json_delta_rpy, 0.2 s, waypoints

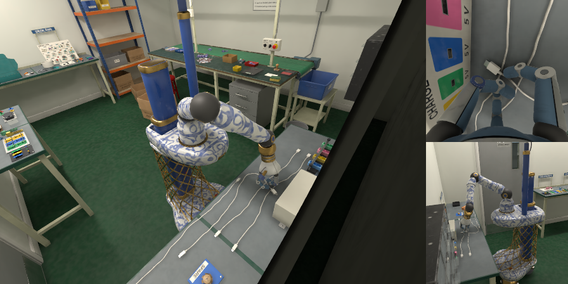R 512 62 18, 32 -11 -94, -88 33 -34, 27, tips 0 23 110, 18 10 133, -18 10 133. Base. Camera 724 -497 759, -56 54 -63, 73 68 -7

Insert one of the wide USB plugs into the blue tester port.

{"arm": {"grip": 0.22, "thumb": {"thumb_x": 0.0, "thumb_y": 5.6, "thumb_z": -7.5}, "index": {"index_x": 0.1, "index_y": 0.2, "index_z": -0.1}, "middle": {"middle_x": -0.1, "middle_y": 0.2, "middle_z": -0.1}}, "base": {"forward": 0.2, "left": 0.0, "turn_left": 0.0}}
